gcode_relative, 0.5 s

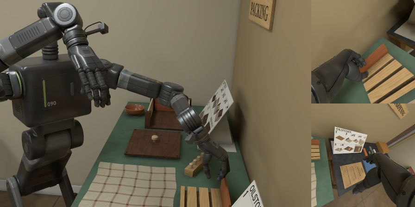R 522 -108 477, 0 -1 -100, 100 0 0, 96, tips 15 -12 123, 21 106 124, 4 106 125, -13 107 122, -28 104 102. L 632 304 133, -1 0 -100, -81 -59 1, 20, tips 15 -29 124, 21 -64 126, 4 -65 126, -13 -65 121, -27 -66 109. Base. Camera 1315 -569 766, -72 62 -32, 64 76 3

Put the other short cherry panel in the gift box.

T2 G91 G1 X29.1 Y14.0 Z-14.2 A-0.1 B-0.2 C1.0 S20.2
